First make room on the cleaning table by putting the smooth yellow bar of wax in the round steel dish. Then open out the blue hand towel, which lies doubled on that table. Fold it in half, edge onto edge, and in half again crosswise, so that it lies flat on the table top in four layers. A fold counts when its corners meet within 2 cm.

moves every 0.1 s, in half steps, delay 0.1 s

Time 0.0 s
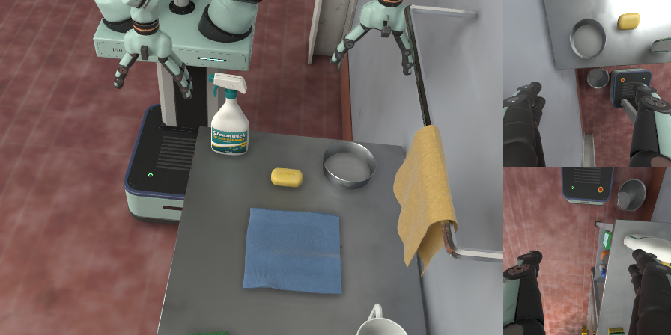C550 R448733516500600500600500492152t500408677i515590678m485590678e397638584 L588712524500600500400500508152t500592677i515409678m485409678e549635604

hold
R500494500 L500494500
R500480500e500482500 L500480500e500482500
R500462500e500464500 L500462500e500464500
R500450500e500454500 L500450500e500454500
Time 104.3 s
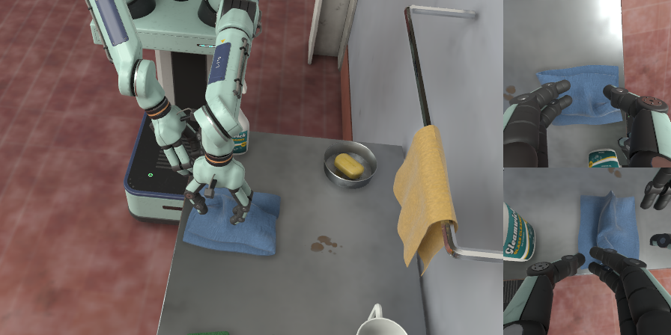C550 R479761475547586483481491402006t500485677i515514678m485513678e410656555 L494759437502600492401503515056t500540676i515462678m485461678e500691531

hold
hold
hold
R515518496 L497522503500502500500
R531536489503500499500 L492544508500506500500
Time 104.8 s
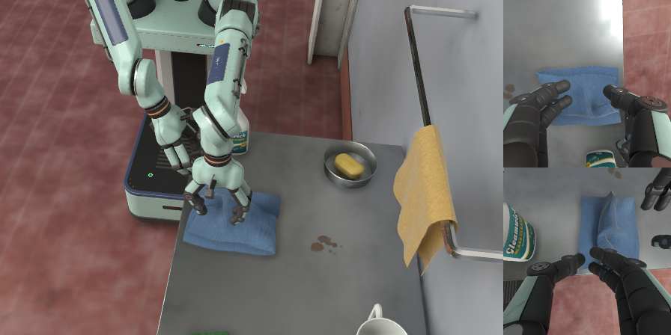C550 R479761475548586482481491402006t500485677i515514678m485513678e411657554 L494759437502600492401503515056t500540676i515462678m485461678e501691531

R540552487 L489562510499508502500
R540556487 L490564509497508501500
R530552491 L491558507498506499500
R515544491 L497546503e508512497
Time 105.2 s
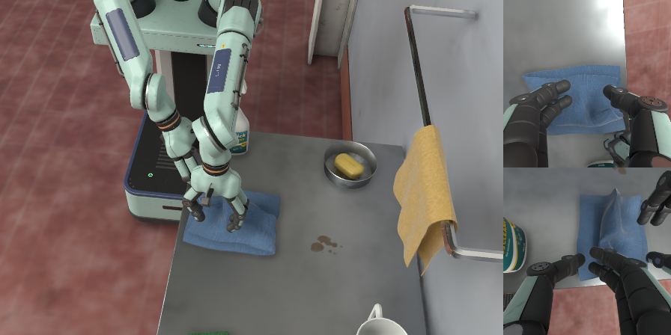C550 R487772472548586484481493402006t500485677i515514678m485513678e417668550 L492771439501600492402502520056t500540676i515462678m485461678e502688531

R503536493 L499538502500502500500
R500534496 L500532500
R499520497 L497520501
R498510499
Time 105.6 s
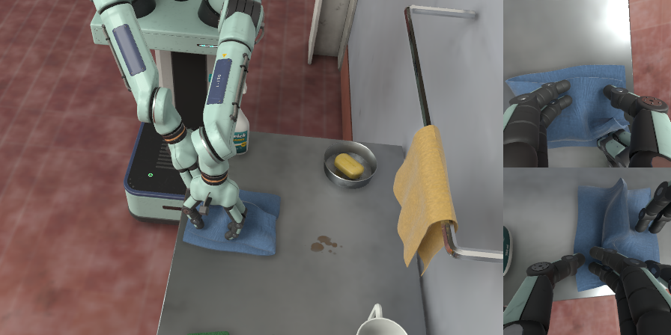C550 R488779471548586484481492402005t500485677i515514678m485512677e418672548 L491779439501600492402503521056t500540676i515462678m485461678e503691531

hold
Lm500501500
Rm500503502
R498506504 L501502498500498500500
R500508511 L502502496497496501500t500501501
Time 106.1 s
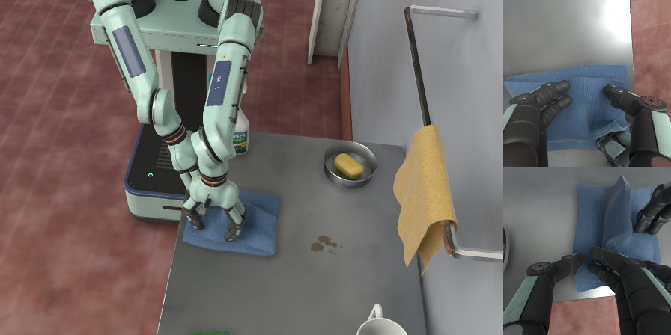C550 R488779471548586483481492402005t500485677i515514678m485512677e418672548 L491779439501600491402503521056t500540676i515462678m485461678e503691531

R501508518m500503502 L501502494496492500500
R501510522 L499500491496488500500m500501499
R501510522 L500502489496488498500
R501512522 L501502487496488498500
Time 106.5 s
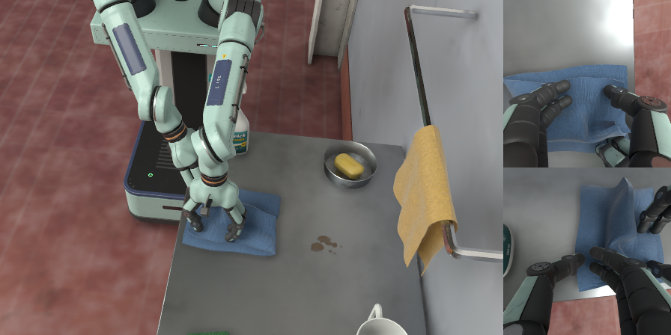C550 R488779473548586482481491402007t500485677i515514678m485516679e417669549 L491779438501599489401503515056t500541677i515462678m485462678e502690531

R501512522m500498500 L500502489494488499500
R501512524 L500502489494486499500t500499499
R501512524m500497499 L500502489496486500500
R501514522m500496499 L498502488496488500500m500500501
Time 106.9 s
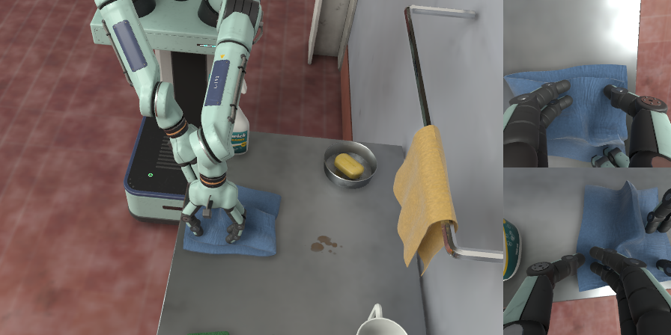C550 R488779477548586482481490402008t500485677i515514678m485517679e417667550 L492779435503599486400504505056t500540677i515462678m485462677e501691531

R501514522m500496499 L498502488494488499500
R502514525m500496500 L499502491496490498500m500499501
R501514524m500495499 L501502494496492498500
R502514516 Lt500501500
